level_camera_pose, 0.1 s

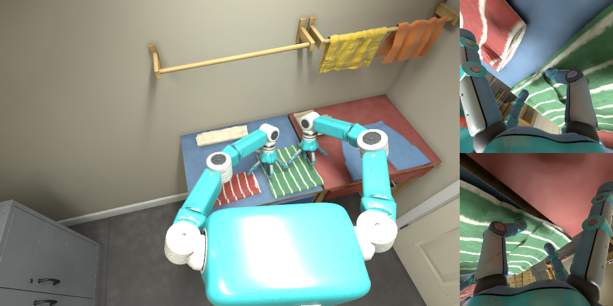R 336 1036 637, 8 91 -41, 20 -41 -89, 44, tips 0 -29 123, 97 0 108, 0 29 123, -96 0 108. L 135 1038 574, 2 90 -44, -21 43 88, 43, tips 0 28 123, 96 0 108, 0 -28 123, -96 0 109. Base. Camera 1868, -4 83 56, 100 5 0
R584759409508591459520459411044t500500500i500500500m500500500r500500500 L534760394502590456479543588043t500500500i500500500m500500500r500500500 B500500500

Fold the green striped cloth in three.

R583759412508592463520462410044 L533759397503591460479540589043t500501500r499500499
